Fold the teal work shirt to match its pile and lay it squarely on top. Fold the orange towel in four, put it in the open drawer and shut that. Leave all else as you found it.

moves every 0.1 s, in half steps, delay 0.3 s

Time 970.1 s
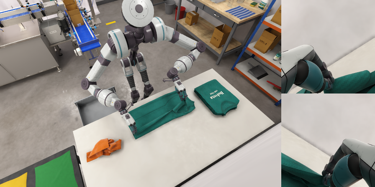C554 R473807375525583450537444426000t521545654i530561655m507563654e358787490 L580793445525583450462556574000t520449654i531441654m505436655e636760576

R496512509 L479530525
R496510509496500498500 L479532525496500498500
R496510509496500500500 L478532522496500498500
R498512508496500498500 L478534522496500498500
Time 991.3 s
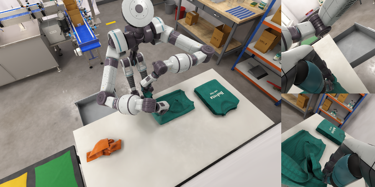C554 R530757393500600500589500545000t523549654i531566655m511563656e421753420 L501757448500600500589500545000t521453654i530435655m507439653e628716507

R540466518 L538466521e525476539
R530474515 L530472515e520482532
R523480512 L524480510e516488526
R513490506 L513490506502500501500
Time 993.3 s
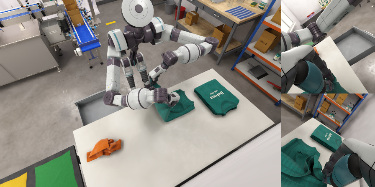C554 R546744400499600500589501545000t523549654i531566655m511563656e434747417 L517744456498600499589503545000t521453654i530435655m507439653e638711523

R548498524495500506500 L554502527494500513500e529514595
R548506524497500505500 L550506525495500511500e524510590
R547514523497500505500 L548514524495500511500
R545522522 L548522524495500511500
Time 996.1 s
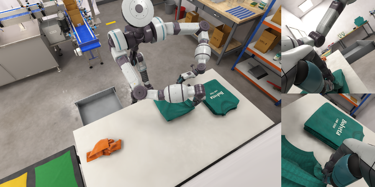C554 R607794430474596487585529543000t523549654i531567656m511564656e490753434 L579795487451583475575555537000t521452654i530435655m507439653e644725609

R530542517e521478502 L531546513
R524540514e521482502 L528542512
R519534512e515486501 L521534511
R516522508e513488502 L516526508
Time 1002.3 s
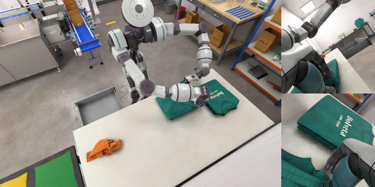C554 R619809437472595487585531543027t521534653i530582654m506581654e501741435 L592811493448582475573558537027t522466653i530418654m506419655e643728610

R502498501 L502498501
R505488503501500498500 L511492505
R511476505501500494500e500480491 L519484512501500498500
R513464506503500490500e493466483 L527476513503500495500
R509456504504502488500e486470479 L526468511502500492500
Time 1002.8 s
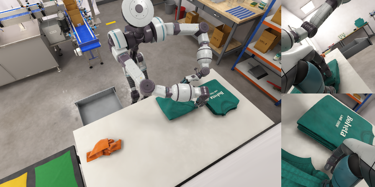C554 R619809437472595487585531543027t521535653i530581654m506581654e502740435 L592811493448582475573558537027t521465653i530418654m506419655e643728610

R502452501504508487500e472482475 L519462503504500488500
R493452496504514487500 L509460496508500484500
R482452491504518487500 L506456487510500480500
R474454489506518487500 L504456487510500480500
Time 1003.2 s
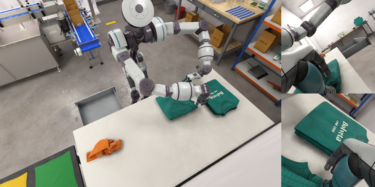C554 R621803438477597488587526543027t521535653i530581654m506581654e500735433 L597806495451584475575555537027t521465653i530418654m506419655e643723612

R466456488506518487500 L502456487509500482500
R458456486504518488500 L502458487512500481500
R446458482504520488500 L500458487510500480500
R439460479504518488500 L496458485509500482500
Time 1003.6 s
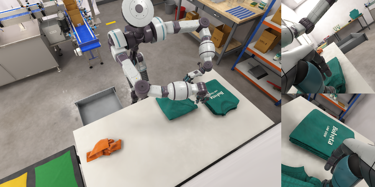C554 R618792437486599494594515532027t521535653i530581654m506581654e487733425 L599797493463591481582541541026t521465653i530419654m506419655e643717614

R433466473504516488500 L496462487508500484500
R435472474505516489500 L494466486508500484500
R440480477504514493500 L496472487506500487500
R453484483503508495500 L494478490504500491500
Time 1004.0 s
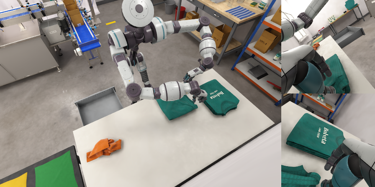C554 R607784433494600497598506520027t521535653i530581654m506581654e470733418 L599789491476596487586527543026t521465653i530419654m506419655e644716613

R473492491501504498500 L498490495503500495500
R491498496
hold
R503502499500500500500
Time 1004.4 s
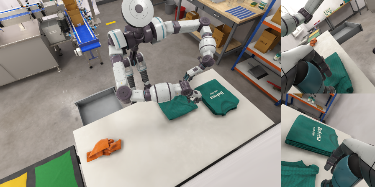C554 R597780429500600499599500512027t521535653i530581654m506581654e459734415 L598784489483598491588519544026t521465653i530419654m506419655e645716611

R502500501
R497500501t500498500i500502500m500502500 L500498500t500502500i500498501m500498500
R479500501500498500500t500495500i500505500m500505500 L504496493t500505500i500495501m500494500
R459500502500496500500t500491500i500509500m500509500 L511496487503500499500t500509500i500492500m500491499
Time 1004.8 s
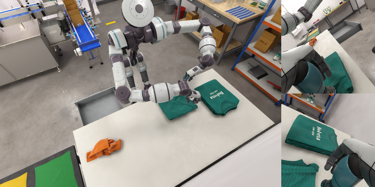C554 R596780429500600499599500511027t521535653i530581654m506581654e457734415 L599784489484598491588518544026t521465653i530419654m506419655e645716611

R436502504500496500500i500507500 L515494479m500493500
R420502505500494500500 L521494472502500496500m500496500
R406504505502494501500 L523494467503500495500
R402504505502492501500 L523494467e507512463
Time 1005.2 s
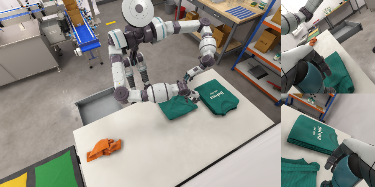C554 R592780429500600499599500513035t521530653i530586654m506586654e453734414 L599783488484598492588518544036t521470653i530414655m506414655e645717609

R403506507502492501500 L524494465503500495500
R407506512502492501500e411498503 L524496465503500495500
R413508513502492501500e417496505 L520498465503500495500
R419508515502492501500 L519498467503500495500
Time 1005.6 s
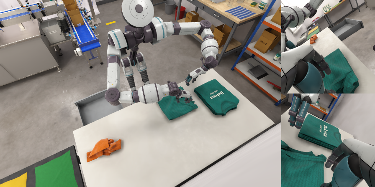C554 R572780430500600499598500517044t521526653i530590654m506590654e431736413 L605782481487599494588515544044t521474653i530410654m506410655e647720601

R428508518502492501500 L516498468
R436510522502492501500 L513500469502500496500
R445510526502492501500 L512500468503500495500
R452510530501492503500 L509500469503500495500
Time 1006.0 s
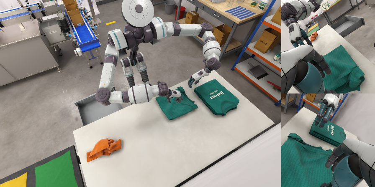C554 R557781433501600499598499522044t521526653i530590654m506590654e418736415 L609781474490599495589511544044t521474653i530410654m506410655e647723596

R461512534502490501500 L502502465503500495500
R463514538503490499500 L493504461503500495500
R465518539501492498500e468502511 L478504449503500495500
R466518541501492498500 L469506437
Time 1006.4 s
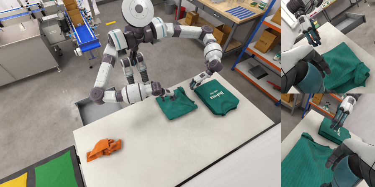C554 R545783438501600500596499527044t521526653i530590654m506590654e407737417 L611781468493600497589508545044t521474653i530410654m506410655e648726589

R468522542501492498500 L457510429501500494500e496518422
R469528540503492499500 L451512424501500494500e494518414
R472526538503492499500 L443512418501500494500e489520410
R476526535501490498500 L436514417502500496500e484524407
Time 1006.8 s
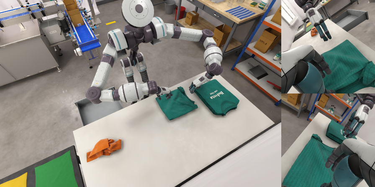C554 R538786446502600500594498533044t521526653i530590654m506590654e400737419 L608782458496600499589504545044t521474653i530410654m506410655e648730577

R479526530502490496500 L435518419502500496500e479522407
R483528525502492496500 L435516423500500496500e478520411
R490526520501492498500 L436518430501500494500e475518416
R495526515501494498500 L437520437e473516424
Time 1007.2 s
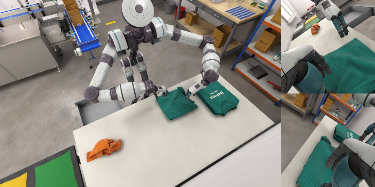C554 R532792454503600501592497539044t521526653i530590654m506590654e395740422 L597785442499600501590500545044t521474653i530410654m506410655e645734559

R501522507501496498500 L440520446500500496500e475514434
R504522504 L440528454e475516443
R504522504 L437534460
R505518503501500498500 L436534462501500498500
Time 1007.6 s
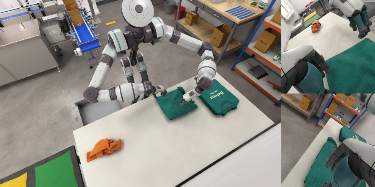C554 R529797458505600502590495544044t521526653i530590654m506591654e393743424 L584788428502600502589497544044t521474653i530410654m506410655e640738541

R506522505 L434542467
R507520504 L433542469499500497500
R507520504 L436542475e474520462
R505518503 L443540480499500497500
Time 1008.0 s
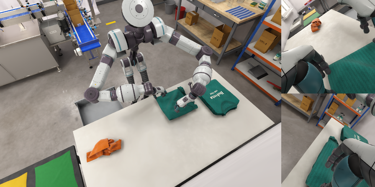C554 R530801459506600503589494545044t521526653i530590654m506591654e394745424 L571794419504600503589495544044t521474653i530410654m506410655e634742530

R505514503501500498500 L453534486
R504508500 L462526490
R503504499 L480514495
hold
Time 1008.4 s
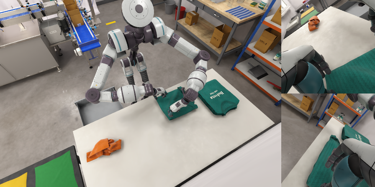C554 R532806460506600503589493545044t521526653i530590654m506591654e395748425 L558803413506600504589493544044t521474653i530410654m506410655e629746521

hold
hold
R497512501 L498512499
R497524501 L495524497501500498500
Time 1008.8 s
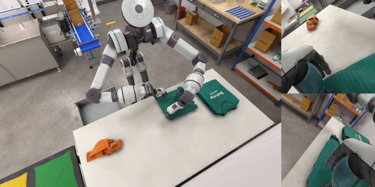C554 R532807460507600503589492545044t521526653i530590654m506591654e395749425 L553806412506600503589493544044t521474653i530410654m506410655e626748518

R496532503 L491532496
R497530501501500498500 L492530494
R497530501 L493530496501500498500
R497528501 L495528497
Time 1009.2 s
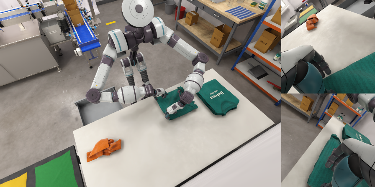C554 R532809460507600503589493545044t521526653i530590654m506591654e395750426 L553809412506600504589493544044t521474653i530410654m506410655e625749518

R498518504 L495516497
hold
hold
hold
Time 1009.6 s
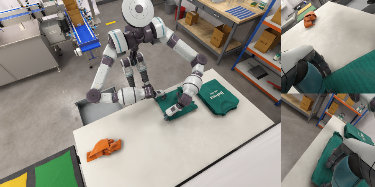C554 R532815460507600504589492544044t521526653i530590654m506590654e394752427 L551815411507600504589491544044t521474653i530410654m506410655e623752517

hold
L500502500
R500504500 L500506500
R500506500 L500508500
R500506500 L502508501
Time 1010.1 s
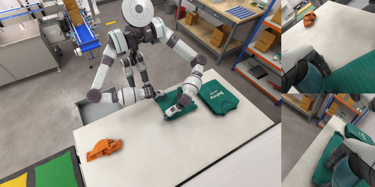C554 R532816461507600504589492544044t521526653i530590654m506590654e394753427 L551815411507600504589491544044t521475653i530410654m506410655e623752517

R501506498 L502506501
R502506501 L502506501t500499500
R502508501
L500504500
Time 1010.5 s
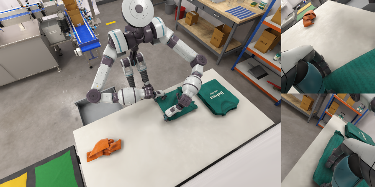C554 R532817460508600504589492544044t521526653i530590654m506590654e394753428 L551817411507600504589491544044t521475653i530410654m506410655e623753517

R500506500m500500501 L500504500
L500506500
hold
R500504500
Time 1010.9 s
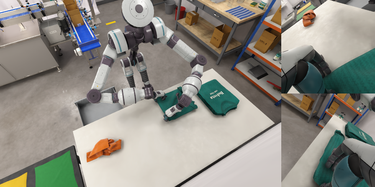C554 R532818461508600504589492544044t521526653i530590654m506590654e394754428 L551817411508600504589491544044t521474653i530410654m506410655e623753517

hold
Lt501500500
Ri500501501
hold
Rm500501501
Ri500501500m500502500
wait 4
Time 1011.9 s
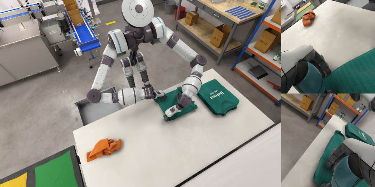C554 R532818461508600504589491544044t521525653i530590655m506590654e394754428 L551818411508600504589491544044t521475653i530410654m506410655e623753517

Lt501499500
hold
Rm500501501
hold
hold
hold
Ri500501500
Ri500501499 Lt500499500
hold
hold
hold
hold
Ri500500501
hold
Rm500502501
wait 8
Lt501499500
hold
Rm501501500
hold
hold
hold
Rm500502501
Lt501498500
Rm499501501
hold
Rm499501500
hold
Lt500499500
L500504500
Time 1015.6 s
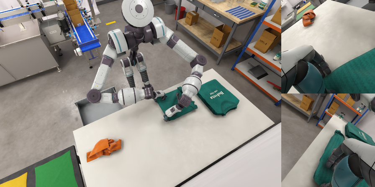C554 R532818461508600504589491544045t521525653i530590655m505590654e394754428 L551818411508600504589491544044t521474653i530410654m506410655e623753517

R501506498
Rm500501501 L500506500
hold
hold
R500506500 Lt501499500
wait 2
Rm501502501
Rt500504500i500496500m500497500 L501506498t500496500i500503500m500504500
Rt500506500i500495500m500495500 Lt500495500i500504500m500505500
Ri500495500 Li500504500m500505500
R498508499t500505500i500494500m500495500 Lt500494500i500504500m500505500
Rt500505500i500494500m500495500 L500506500t500498500i500504500m500505500
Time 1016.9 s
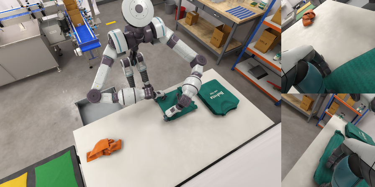C554 R532818461508600504589491544040t521528653i530588655m506588654e394754428 L551818411508600504589491544041t521474653i530412654m506413655e622754517

Rt500505500i500494500 Lt500499500i500504500m500505500
Rt500505499i500493499m500495500 Li500505500m500506500
Rt500506499i500493499m500495500 Li500505500m500506500
Ri500493499m500495500 Li500505500m500506500
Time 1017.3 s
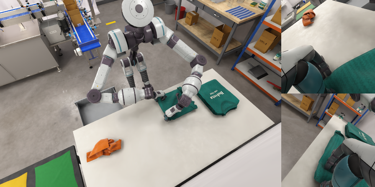C554 R532818461508600504589491545031t521533654i530583655m506584654e394754428 L551818411508600504589491544035t521473654i530416655m506419655e622754517

Rt500504500i500494500m500495500 Li500505500m500506500
R497506496t500504500i500494500m500495500 Li500505500m500506500
Rt500504500i500499500m501500500 Li500505500m500506500
Rt500506500m500501500 Li500506500m500506500
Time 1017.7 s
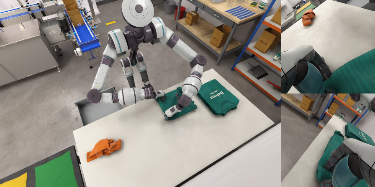C554 R532818461509600504589491545024t521536653i530579655m506581654e394754428 L551818411508600504589491544030t521473654i530421655m506424655e622754517

R498510499t500506500i500500499 Li500506500m500506500
R498508499t500507499 Li500506499m500506499
Rt501508499 L503508499i500507499m500507499
Rt502515496i500489497m500496499 Lm500506499
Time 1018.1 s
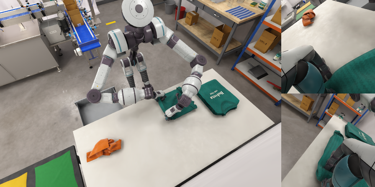C554 R532818461508600504589491545021t521538654i530579655m506580654e394754428 L551818411508600504589491544024t521473654i530427655m506431655e622754517

Rt503526490i499481494m501491497 L502506501i500504500
Rt505535484i499474490m501487495 Li500504500
Rt505530486 Li500505500
R498506499 Li500505500
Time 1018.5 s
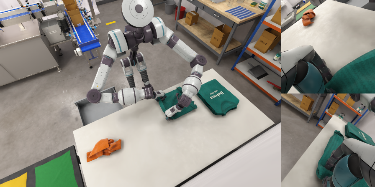C554 R532818461508600504589491545010t520547652i530575654m506578654e394754428 L551818411508600504589491544017t521473654i530434654m506438655e622754517

Lt501486498i500505498m500503499
Lt502472494i499513494m500508496
Ri500477491 Lt504459488i499519490m501512494
L501508498t505458485i499520489m501512493
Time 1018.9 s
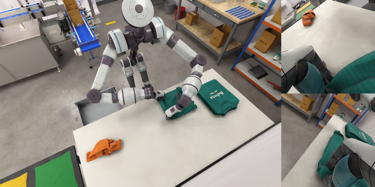C554 R532818461508600504589491544006t519550651i529575654m506577653e394754428 L551818411508600504589491544015t521473654i530437655m506439655e622754517

Rt506528487
Li499522489
R500508500 L500506500t504461486m503510494
Li498524489
